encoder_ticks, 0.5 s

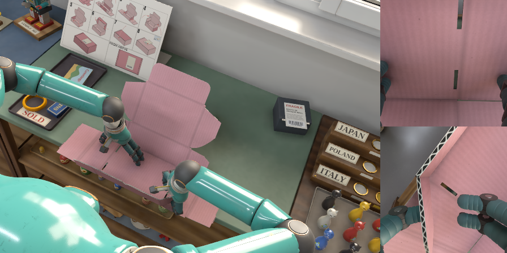R joints 77 63 -75 124 62 -65 39, 415 -124 795, 19 22 -96, 70 66 29, 30, tips 0 -25 130, 12 23 131, -12 22 131. L joints 89 49 -84 100 72 -71 -17, 493 105 777, 14 -2 -99, 5 100 -1, 126, tips 0 76 145, 12 -74 146, -12 -74 146. Torso joints 441. Base. Camera -152 -328 1861, 61 20 -77, 44 -89 11
2921,2769,1196,3464,2758,1313,2489,30,0,-25,130,12,23,131,-12,22,131,3063,2600,1097,3191,2862,1241,1850,126,0,76,145,12,-74,146,-12,-74,146,441,0,0,2048

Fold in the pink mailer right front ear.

3057,2587,1114,3334,2812,1191,2122,9,0,-12,125,12,14,127,-12,13,127,3053,2595,1090,3183,2852,1253,1844,118,0,69,147,12,-69,149,-12,-74,146,440,0,0,2048
